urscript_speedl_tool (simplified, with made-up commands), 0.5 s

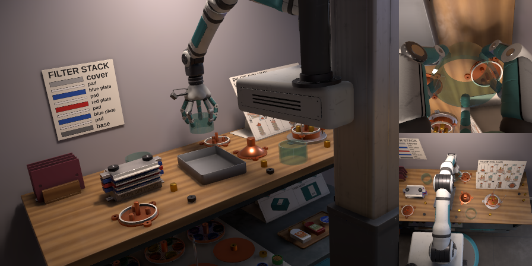R -41 380 1480, 0 100 1, 57 0 82, 93, tips 0 -55 146, 51 -17 146, 32 43 146, -32 44 146, -53 -17 146. Base. Camera 515, -3 28 96, 99 12 0

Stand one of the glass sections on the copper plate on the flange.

speedl(in_tool([-0.146, 0.112, -0.121, 0.00, 0.00, 0.03]), a=5)
rq_move(131)
set_thumb([0.000, 0.000, 0.000])
set_index([0.000, 0.000, 0.000])
set_middle([0.000, 0.000, 0.000])
set_ring([0.000, 0.000, 0.000])
set_little([0.000, 0.000, 0.000])
set_base([0.000, 0.000, 0.000])
